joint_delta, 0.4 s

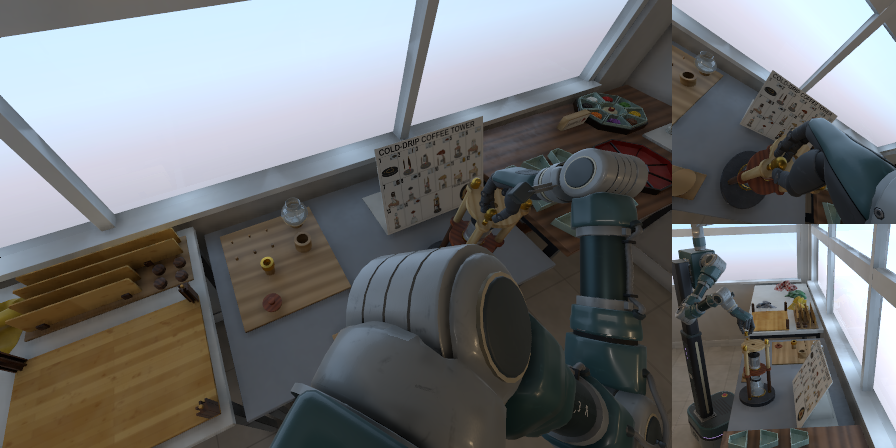R joints -47 10 99 115 67 -84 -19, -15 -583 358, 0 0 -100, 68 -73 0, 14, tips 15 30 124, 24 59 126, 6 60 125, -10 42 56, -22 42 51. Torso joints 852. Base. Head -61 53. Camera 83 -71 846, 29 -53 -80, -88 -48 0

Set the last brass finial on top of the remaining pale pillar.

R501498495493496507491486t502517495i498490497m500493497r500499501l501499501 B500500500 E501500
